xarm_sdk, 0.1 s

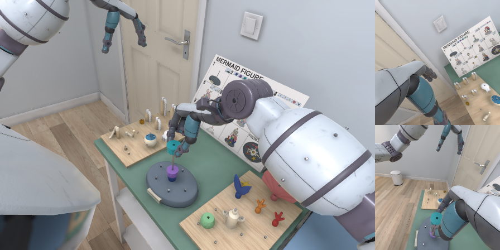R 562 190 175, -38 12 -92, 31 95 -1, 20, tips 22 30 153, 23 85 155, 9 56 79. L 636 562 330, 0 0 -100, -100 0 0, 119, tips 21 14 152, 30 -130 154, 6 -130 154. Camera 239 -167 609, 57 56 -60, 74 -67 8
right.set_servo_cartesian([561.7, 190.2, 175.1, -179.7, -23.4, 161.7])
right.set_gripper_position(144)
right.move_thumb(21.5, 29.6, 152.7)
right.move_index(22.6, 84.5, 154.7)
right.move_middle(8.6, 55.8, 79.0)
left.set_servo_cartesian([636.3, 562.2, 329.8, 180.0, 0.0, -90.0])
left.set_gripper_position(850)
left.move_thumb(21.5, 13.7, 151.9)
left.move_index(29.9, -129.7, 153.6)
left.move_middle(5.8, -130.2, 154.5)

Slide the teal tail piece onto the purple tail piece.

right.set_servo_cartesian([561.8, 190.2, 169.1, -179.7, -23.4, 161.7])
right.set_gripper_position(34)
right.move_thumb(22.5, 38.5, 151.0)
right.move_index(23.6, 74.6, 152.6)
right.move_middle(8.6, 55.9, 78.9)
left.set_servo_cartesian([636.2, 562.3, 329.8, 180.0, 0.0, -90.0])
